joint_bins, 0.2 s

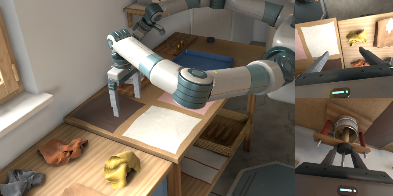R joints 104 2 -101 64 -101 65 -124, 833 84 190, 56 11 -82, -20 98 0, 57. L joints 138 69 -126 96 107 -97 23, 529 533 227, 0 0 -100, 0 100 0, 128. Torso joints 600. Base. Camera -193 1446 990, 48 -69 -54, -85 -53 -7

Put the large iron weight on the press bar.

128 128 128 128 128 128 128 151 128 128 128 128 128 128 128 255 128 128 128 128
